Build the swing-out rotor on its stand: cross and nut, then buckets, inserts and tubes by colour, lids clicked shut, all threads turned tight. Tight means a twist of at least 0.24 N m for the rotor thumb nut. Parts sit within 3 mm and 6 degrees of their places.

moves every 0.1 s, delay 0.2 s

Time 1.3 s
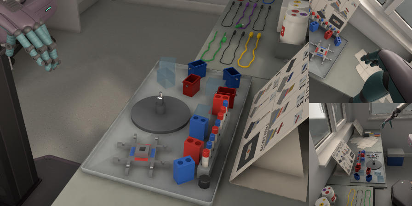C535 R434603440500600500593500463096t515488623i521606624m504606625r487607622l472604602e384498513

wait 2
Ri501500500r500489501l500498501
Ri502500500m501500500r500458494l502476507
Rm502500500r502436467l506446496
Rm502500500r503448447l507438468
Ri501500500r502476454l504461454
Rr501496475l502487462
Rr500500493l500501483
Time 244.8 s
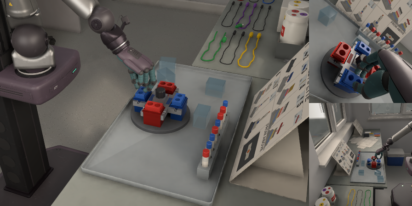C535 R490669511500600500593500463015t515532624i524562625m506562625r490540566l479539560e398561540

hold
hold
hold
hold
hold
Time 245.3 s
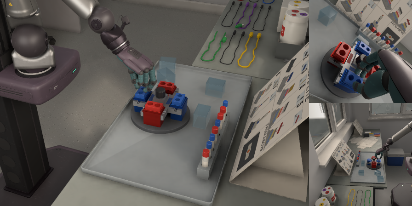C535 R490669511500600500593500463015t515532624i524562625m506562625r490540566l479539560e398561540

hold
hold
hold
hold
hold
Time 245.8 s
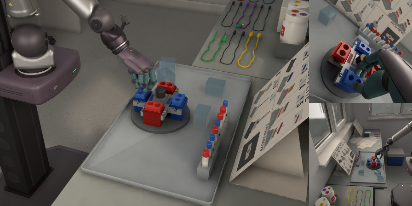C535 R490669511500600500593500463015t515532624i524562625m506562625r490540566l479539560e398561540

hold
hold
hold
hold
hold
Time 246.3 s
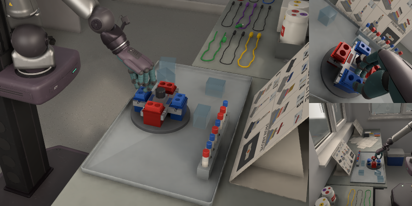C535 R490669511500600500593500463015t515532624i524562625m506562625r490540566l479539560e398561540

hold
hold
hold
hold
hold
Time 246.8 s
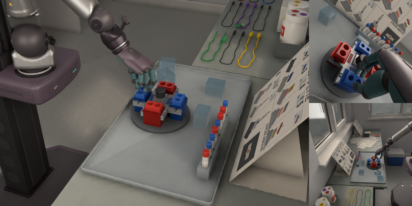C535 R490669511500600500593500463015t515532624i524562625m506562625r490540566l479539560e398561540

hold
hold
hold
hold
hold
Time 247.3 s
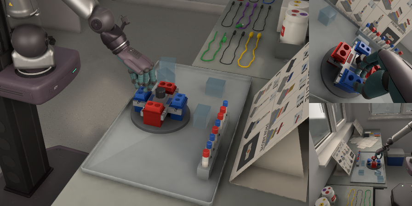C535 R490669511500600500593500463015t515532624i524562625m506562625r490540566l479539560e398561540

hold
hold
hold
hold
hold
